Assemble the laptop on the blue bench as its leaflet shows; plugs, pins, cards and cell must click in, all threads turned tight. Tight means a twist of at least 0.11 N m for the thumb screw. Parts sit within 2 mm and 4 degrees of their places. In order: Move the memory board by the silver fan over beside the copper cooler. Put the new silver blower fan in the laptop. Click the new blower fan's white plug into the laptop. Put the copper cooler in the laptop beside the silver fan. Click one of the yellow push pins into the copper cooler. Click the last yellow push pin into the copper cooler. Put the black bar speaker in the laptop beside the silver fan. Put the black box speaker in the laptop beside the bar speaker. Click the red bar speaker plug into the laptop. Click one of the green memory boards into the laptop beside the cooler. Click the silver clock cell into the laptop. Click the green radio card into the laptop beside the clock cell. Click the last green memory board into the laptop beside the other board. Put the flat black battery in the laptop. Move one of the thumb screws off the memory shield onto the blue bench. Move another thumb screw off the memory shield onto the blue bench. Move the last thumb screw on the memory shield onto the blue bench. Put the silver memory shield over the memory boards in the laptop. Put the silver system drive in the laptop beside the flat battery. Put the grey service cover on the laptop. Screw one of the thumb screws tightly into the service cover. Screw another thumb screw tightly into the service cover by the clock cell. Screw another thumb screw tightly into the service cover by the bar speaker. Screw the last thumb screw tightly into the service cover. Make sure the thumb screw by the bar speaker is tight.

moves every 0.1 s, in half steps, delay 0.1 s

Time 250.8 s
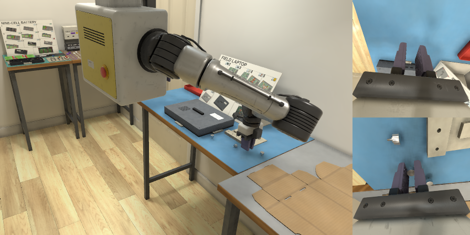C526 R579649495500600500581500558014e584578418 L491627635500600500583500555020e417545630

R418480557500436500500
R413486561500432500500
R413486561500432500500e509510586
R413486561500432500500 L500500500
R413484561500432500500
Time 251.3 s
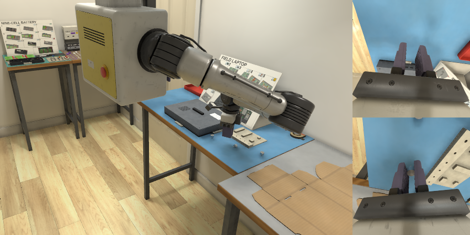C526 R558643509500600500537500593014e587580435 L491627635500600500583500555020e417545630

R413486561500432500500
R420486556500438500500
R430490548500446500500
R451502535501460502500
R471514521501476502500
